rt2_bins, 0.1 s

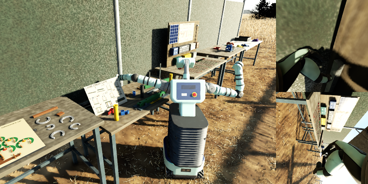R 368 -583 312, 37 -69 -62, 93 31 21, 15, tips 14 21 90, 14 59 92, 5 36 62. L 385 883 67, -49 37 -79, -61 -79 0, 42, tips 13 -12 104, 20 -67 105, 5 -67 105. Base. Camera -1490 381 883, 91 6 -41, 6 -100 -2

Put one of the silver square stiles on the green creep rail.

0 128 128 128 128 128 128 207 128 128 128 128 128 128 128 128 128 127 130 119 128 129 128 121 128 128 128 128 128 128 128 128 128 128 128 128
